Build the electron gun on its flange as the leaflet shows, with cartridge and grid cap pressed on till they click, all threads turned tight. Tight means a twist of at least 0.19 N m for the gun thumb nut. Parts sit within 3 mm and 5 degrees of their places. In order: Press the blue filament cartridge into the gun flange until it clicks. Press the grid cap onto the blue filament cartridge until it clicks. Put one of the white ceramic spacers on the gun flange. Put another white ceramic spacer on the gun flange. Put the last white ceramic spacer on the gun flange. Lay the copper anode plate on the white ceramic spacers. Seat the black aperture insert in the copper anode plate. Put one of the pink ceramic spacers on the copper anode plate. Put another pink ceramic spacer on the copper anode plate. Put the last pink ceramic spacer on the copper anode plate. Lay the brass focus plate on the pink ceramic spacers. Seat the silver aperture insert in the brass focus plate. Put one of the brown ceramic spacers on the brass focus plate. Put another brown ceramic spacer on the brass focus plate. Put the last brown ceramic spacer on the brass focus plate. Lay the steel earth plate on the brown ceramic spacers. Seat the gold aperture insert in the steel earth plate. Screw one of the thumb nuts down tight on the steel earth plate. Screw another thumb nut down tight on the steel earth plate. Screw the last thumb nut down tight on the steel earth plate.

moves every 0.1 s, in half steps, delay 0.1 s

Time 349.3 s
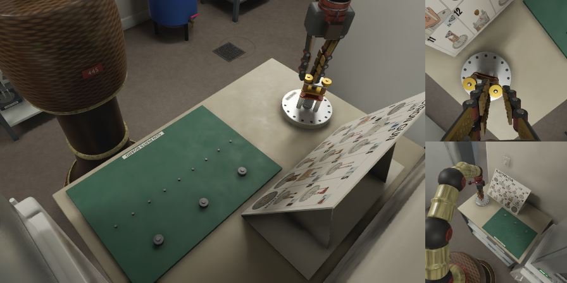C551 R567628412500600500401500515023e482498432

R498496500500612498500
R498496500498612500500
R498496500498612500500
R498496498498610498500
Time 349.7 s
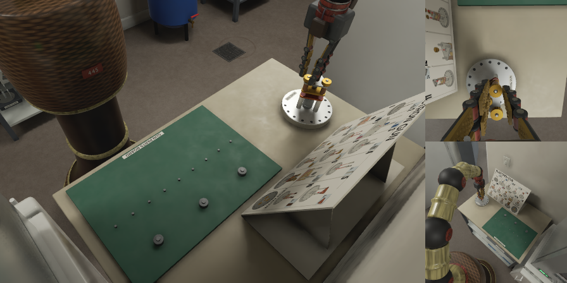C551 R567628412499600500445500584023e483498432

R498496498500602498500
R498496498500566498500
hold
hold
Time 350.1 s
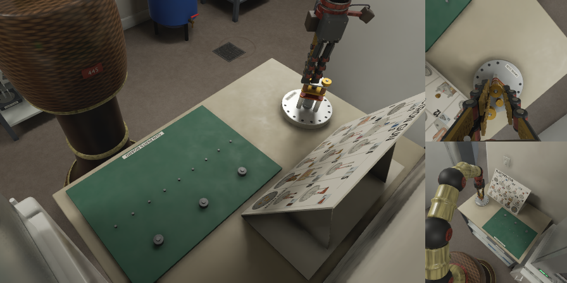C551 R567628412500600500502500600023e482498432

hold
R498496498498500500510
R498496498498500500506
hold
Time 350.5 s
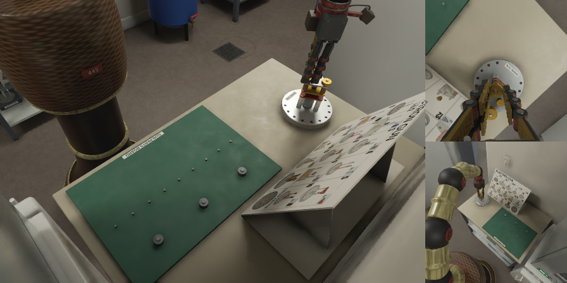C551 R567628412500600500503500600023e483498432

hold
hold
hold
hold
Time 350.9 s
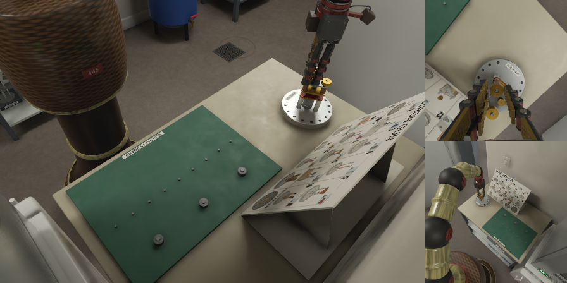C551 R568628412500600500503500600029e482498432

hold
R496494500500474500500
R496490500502430500500
R496488500502400500500
